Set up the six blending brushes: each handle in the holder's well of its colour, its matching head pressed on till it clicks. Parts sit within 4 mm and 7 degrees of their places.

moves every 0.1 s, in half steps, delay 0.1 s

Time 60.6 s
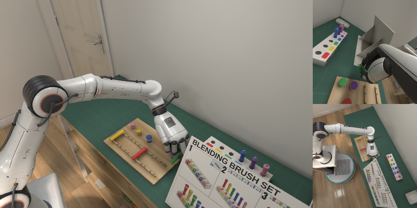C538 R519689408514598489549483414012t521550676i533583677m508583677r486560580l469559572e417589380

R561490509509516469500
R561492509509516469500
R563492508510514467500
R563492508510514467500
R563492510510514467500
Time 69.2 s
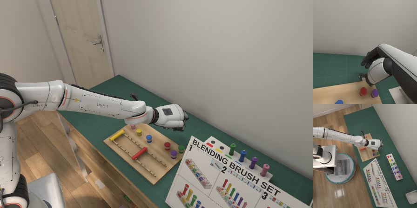C538 R510680444508593535593480531030t521541677i533592678m509592678r486558594l470555585e400575360

R455498508494462508500
R457498509492462507500
R455500508492460507500
R455500508495460506500
R457500509495462506500
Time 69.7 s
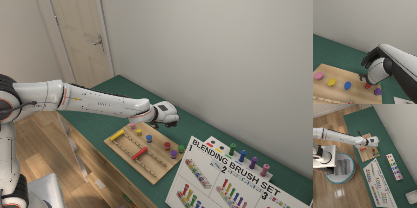C538 R496681446491596527576490564030t521541677i533592678m509592678r486558594l470555585e401575359

R456502511495462506500
R455502513495460506500
R456502511495460506500
R455502513495460504500
R455502513497460505500
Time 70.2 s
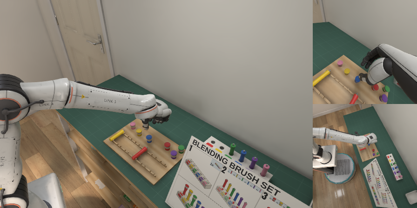C538 R482682448478597513544498590030t521541677i533592678m509592678r486558594l470555585e405577362

R454504515497460505500
R454504515496460503500
R454504515496460503500
R453504512498460504500
R453506512500460504500
